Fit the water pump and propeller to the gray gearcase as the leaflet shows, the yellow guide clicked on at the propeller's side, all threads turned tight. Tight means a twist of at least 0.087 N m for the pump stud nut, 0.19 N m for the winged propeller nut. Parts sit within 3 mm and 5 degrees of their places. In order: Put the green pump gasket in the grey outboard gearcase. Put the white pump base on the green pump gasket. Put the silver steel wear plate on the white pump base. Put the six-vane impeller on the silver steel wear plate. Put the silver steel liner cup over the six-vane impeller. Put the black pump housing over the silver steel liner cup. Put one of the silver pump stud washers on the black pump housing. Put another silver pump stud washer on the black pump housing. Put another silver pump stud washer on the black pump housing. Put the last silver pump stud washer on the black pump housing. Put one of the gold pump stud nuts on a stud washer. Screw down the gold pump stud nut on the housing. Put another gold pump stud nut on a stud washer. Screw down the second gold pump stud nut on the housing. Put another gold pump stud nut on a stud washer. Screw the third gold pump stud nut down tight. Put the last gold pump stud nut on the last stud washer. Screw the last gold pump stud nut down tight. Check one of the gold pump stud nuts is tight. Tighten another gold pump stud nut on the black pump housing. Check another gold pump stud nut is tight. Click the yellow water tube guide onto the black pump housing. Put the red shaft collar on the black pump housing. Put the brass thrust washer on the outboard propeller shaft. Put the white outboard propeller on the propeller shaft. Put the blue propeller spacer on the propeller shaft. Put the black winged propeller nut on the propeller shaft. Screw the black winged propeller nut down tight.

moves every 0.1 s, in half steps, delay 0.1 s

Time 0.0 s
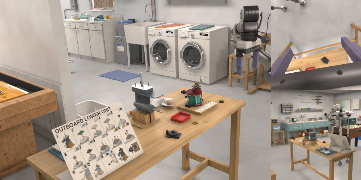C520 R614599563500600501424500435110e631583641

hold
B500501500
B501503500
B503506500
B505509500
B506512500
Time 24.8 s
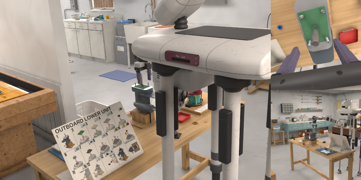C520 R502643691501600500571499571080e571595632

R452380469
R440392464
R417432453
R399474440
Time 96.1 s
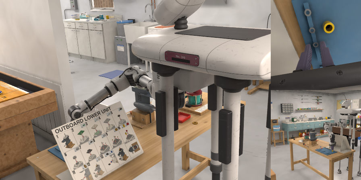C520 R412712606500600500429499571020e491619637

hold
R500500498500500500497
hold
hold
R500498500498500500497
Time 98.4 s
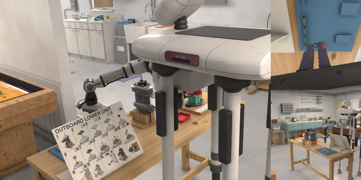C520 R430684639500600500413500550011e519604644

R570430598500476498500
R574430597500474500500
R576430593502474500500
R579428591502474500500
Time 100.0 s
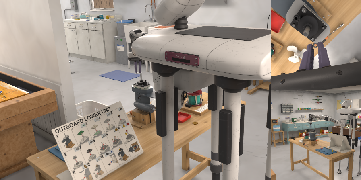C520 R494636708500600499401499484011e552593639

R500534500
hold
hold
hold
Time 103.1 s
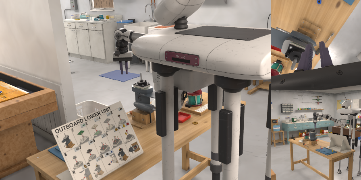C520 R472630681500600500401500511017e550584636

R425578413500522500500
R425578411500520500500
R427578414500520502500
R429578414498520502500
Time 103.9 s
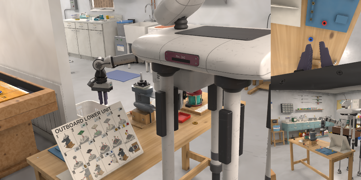C520 R442662645501600501408500540017e535593642

R427578414500522502500
R426578416500522502500
R429578414500520502500
R429578414500520500500
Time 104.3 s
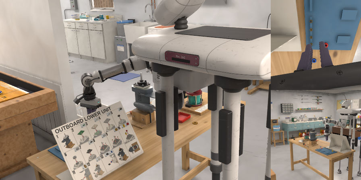C520 R427678627500600500416500554017e517599643

R429578414500520500500
R428578416500520500500
R432576420500520502500
R439572427500520502500
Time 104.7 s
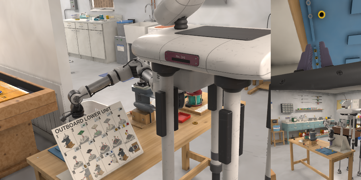C520 R413694609501600501424500565017e497608639

R458562448
R476550471500504500500
R491528489
R499510496
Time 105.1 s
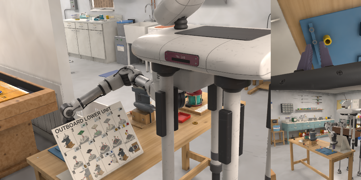C520 R405706599501600501429500571017e484616634

hold
hold
hold
R500514500
R502526498
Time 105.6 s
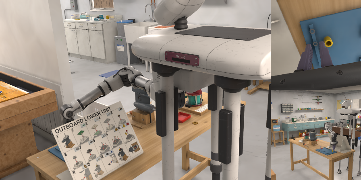C520 R405707599500600501429500570017e483617633

R502530498
R500524498
R500514498
hold
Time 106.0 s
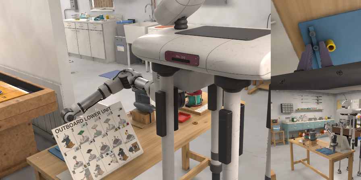C520 R405713599500600500429500571017e483620633

hold
R500500500500500500497
hold
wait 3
R500500500500500500497
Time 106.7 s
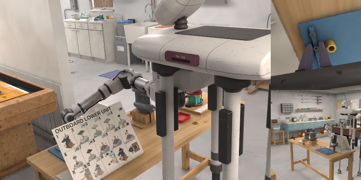C520 R405713599500600501429500571014e482620633

hold
R500500500500500500497
hold
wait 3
R507472509
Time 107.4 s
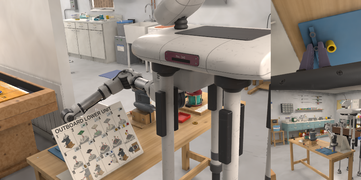C520 R405713599500600501429500571011e482620633

R517444522500504500500
R540428552500514500500
R561432575500524500500
R575436591498528500500
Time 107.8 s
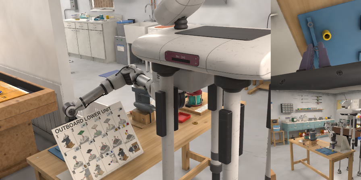C520 R409704604500600501432500573011e488614636

R576438593498526500500
R576440595500524500500
R576438595500524500500
R578440595500526500500
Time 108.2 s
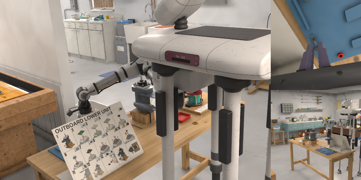C520 R424691623500600500447500585011e509605642

R576440593500526498500
R576440593500526498500
R576438595500526500500
R578440595500526500500
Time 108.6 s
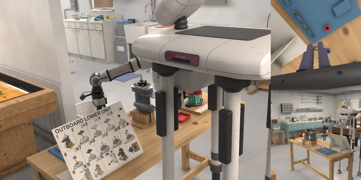C520 R440678642500600500463500593010e528597643

R576440595500526500500
R575440593500526498500e560484488
R576440593500526498500e558502491
R576440593500526500500e549504492
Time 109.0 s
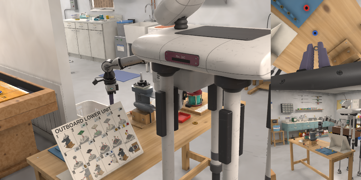C520 R455665662500600500481500598011e543592641

R578442595500526500500
R576440595500524498500
R576440593500526498500
R573444588500526498500
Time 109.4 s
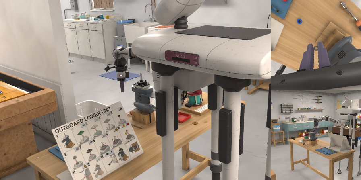C520 R473651684500600500502500600011e552591638

R568454582500524500500
R550478563500518500500
R533500541
R515508520502504498500
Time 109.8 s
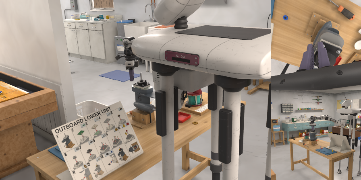C520 R485644699500600499517501599011e553591638

hold
hold
hold
R502506498
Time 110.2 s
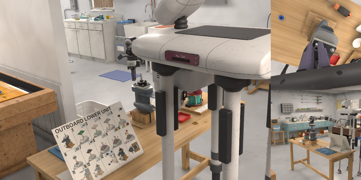C520 R486644701500600500518500598011e553591638

R504512499
R504516499
R502518500
R500516500
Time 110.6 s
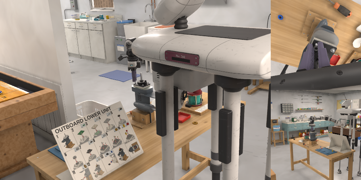C520 R487646700500600500518500598011e554592638

R500514500
R500508500
R500504500
hold
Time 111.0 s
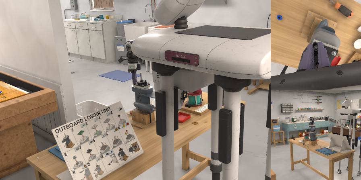C520 R487649700500600500518500598011e554593638

hold
R500504500
R500508500500500500506
R500508500
R500504500
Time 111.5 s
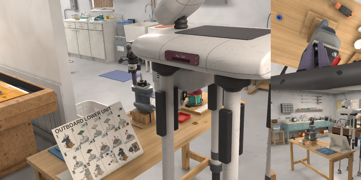C520 R487650700500600500518500598011e554593639

hold
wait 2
R500482500
R499464496500498500503
R483468480500494500500
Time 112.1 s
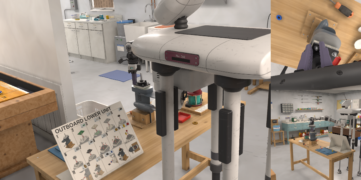C520 R487649700500600500518500598017e554593638

R463492457500488500500
R440522432500482500500
R427544414500478500500
R420554405500476500500
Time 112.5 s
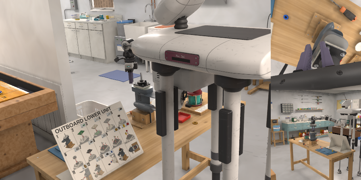C520 R480647692500600500510500599019e554591638

R418556402498474500500
R418554404498474500500
R420554405500474502500
R420554405500474502500
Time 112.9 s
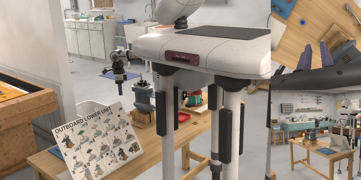C520 R464658672501600500492500600019e549593640

R420556405500476502500
R418556404500476500500
R420554405500474500500
R420554405498474500500
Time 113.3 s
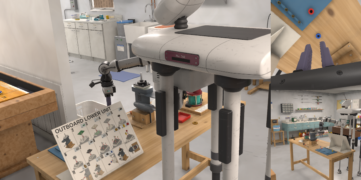C520 R448670653500600501475500597019e537597643

R420554405498476500500
R420556405500476502500
R420554405500474502500
R420554405500474502500
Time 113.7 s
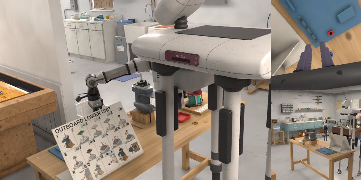C520 R431681633500600500458500591019e520603644

R420554405500476500500
R420556405500476500500
R422554405500474500500
R425554409500474502500
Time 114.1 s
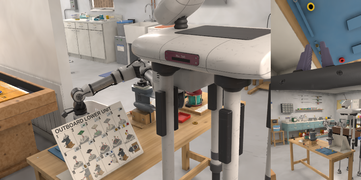C520 R415693613501600500442500582019e499611640

R434554421500476502500
R453550443500484500500
R472542468
R488526486
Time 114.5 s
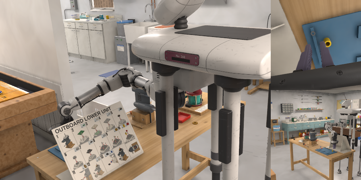C520 R402704596501600500430501571019e481619632

R497508496500500502500
R500500500
hold
R500502500
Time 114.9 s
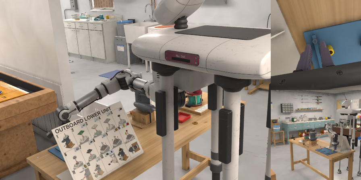C520 R400707595500600500429500571019e479621631

R502514498
R503526496
R502530498
R500524500
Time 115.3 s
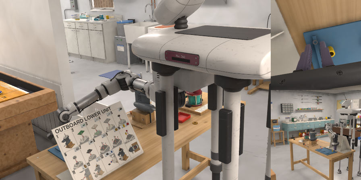C520 R401710594500600500429500571019e479622631

R500512500
hold
hold
R500500500500500500497
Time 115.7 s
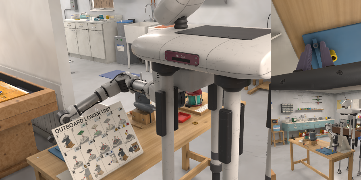C520 R401713594500600500429500571019e479624630

hold
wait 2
R500500500500500500497
hold
R500500500500500500497
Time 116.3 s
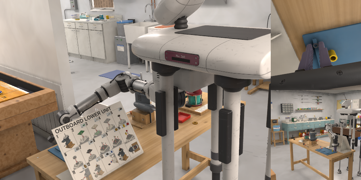C520 R401713594500600500429500571014e479624630

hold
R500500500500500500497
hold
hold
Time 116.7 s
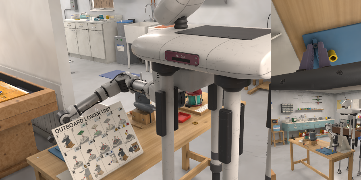C520 R401713594500600500429500571011e479624630

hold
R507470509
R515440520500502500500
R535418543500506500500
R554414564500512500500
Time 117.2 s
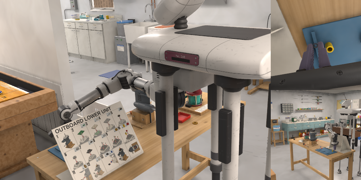C520 R403705597500600500430500571011e481620632

R566410577500514500500
R570412580500514500507
R570416580500514498500
R572416580500514498500
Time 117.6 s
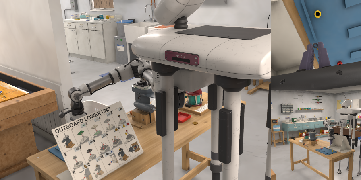C520 R416687613499600500437499578011e498609640

R574418578500512498507
R577418577500512500500
R579420577500514500500
R583422577500514500500
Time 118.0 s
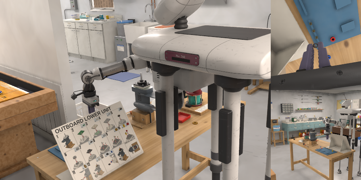C520 R431670629499600500445499583011e518598643

R583424576500514498500
R585424574500514498500e586486491
R585424572500514500500e584502491
R587426572498514500500e580498486
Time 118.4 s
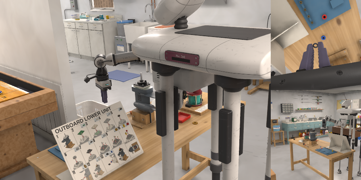C520 R449653644500600500453499588011e538592641

R589426572500514498500
R589426572500514498500
R589428574500514500500
R591432577500516500500
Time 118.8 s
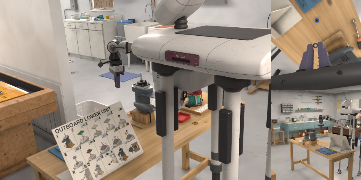C520 R467638659500600500462500593011e553589637

R593440577500516498500
R594446579500516498500
R598460584500514498500
R599476588502512498500
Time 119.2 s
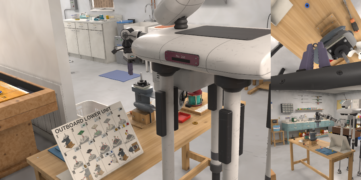C520 R486626676500600500473500596011e563586632

R597506588502512498500
R590534583500514500500
R568570563500510500500
R541590540e520532503
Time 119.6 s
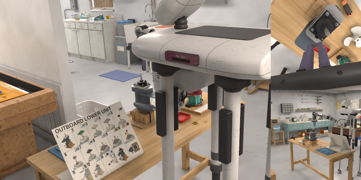C520 R505628693500600499482500598011e568589631

R518586517e516524500
R505562505
R498534500
R498512500500502500500
